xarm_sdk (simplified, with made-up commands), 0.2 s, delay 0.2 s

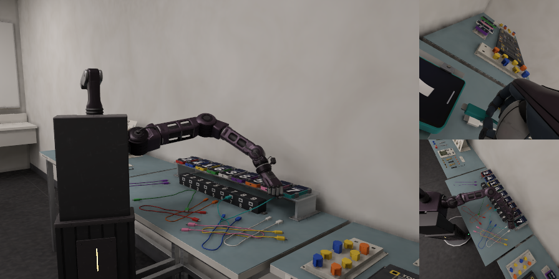R -112 -700 91, 2 -11 -99, -97 -23 0, 0, tips 13 31 90, 16 44 91, 6 38 53, -8 36 47, -18 35 43. Base. Camera -1368 -94 569, 95 -25 -17, -25 -97 1
arm.set_servo_cartesian([-111.6, -699.9, 91.0, 179.7, -6.1, -76.9])
arm.set_gripper_position(0)
arm.move_thumb(13.4, 31.5, 90.0)
arm.move_index(16.2, 43.5, 91.2)
arm.move_middle(5.8, 37.6, 52.7)
arm.move_ring(-8.1, 35.6, 46.7)
arm.move_little(-18.4, 35.1, 43.0)
base.move(0.0, 0.0, 0.0)

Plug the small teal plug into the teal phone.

arm.set_servo_cartesian([-109.6, -702.4, 91.1, 180.1, -6.7, -77.5])
arm.move_thumb(16.9, 46.2, 81.2)
arm.move_index(18.9, 29.7, 81.2)
arm.move_middle(5.8, 37.6, 52.6)
arm.move_ring(-8.2, 34.8, 47.1)
arm.move_little(-18.1, 35.2, 43.1)
